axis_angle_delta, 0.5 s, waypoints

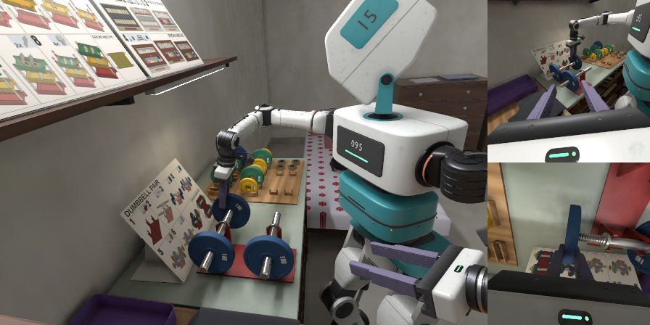R 507 -287 137, 17 -10 -98, 50 87 0, 24. L 325 285 285, 36 -88 -30, -93 -38 0, 64. Base. Camera 638 640 695, -22 -89 -40, -96 28 -10

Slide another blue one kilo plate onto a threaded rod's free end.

right position: 0.2 0.6 0.5; rotation: 0.62 0.78 0.05 0.3; gripper: 1.0
left position: -0.1 0.0 0.0
base: 0.0 0.0 0.0
